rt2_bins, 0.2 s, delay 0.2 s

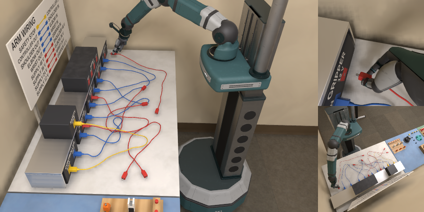R 584 -466 850, 57 28 -77, -33 -79 -52, 2, tips 17 35 124, 16 60 125, 7 45 63. Base. Camera 504 1152 1814, -10 -74 -66, -99 12 1

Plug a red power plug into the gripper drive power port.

0 133 128 123 117 126 143 255 128 128 128 128 129 128 128 128 128 128 128 128
